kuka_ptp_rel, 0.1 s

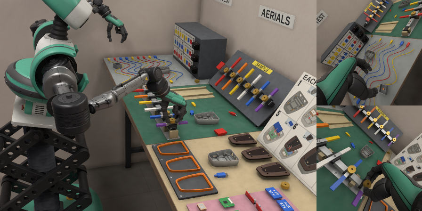R joints 124 92 -106 132 73 -62 35, 462 -290 73, -1 1 -100, 99 17 -1, 17, tips 15 31 124, 24 64 125, 6 63 125, -10 43 56, -22 42 51. L joints 120 108 -82 105 108 -81 -27, 398 499 173, 0 1 -100, -90 43 0, 50, tips 15 -14 125, 24 -79 125, 7 -80 125, -10 -40 66, -21 -39 59. Torso joints 160. Base. Camera 64 -1384 670, 27 86 -42, 96 -28 4

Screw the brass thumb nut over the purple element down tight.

R: PTP_REL {A1 0.09, A2 -3.92, A3 -1.46, A4 0.70, A5 -4.64, A6 -7.12, A7 15.73}
R: GRIP(2.1)
L: PTP_REL {A1 -0.33, A2 0.10, A3 -0.66, A4 0.10, A5 -0.12, A6 0.65, A7 -0.21}
L: GRIP(49.9)
SET_torso({t1 3.5})
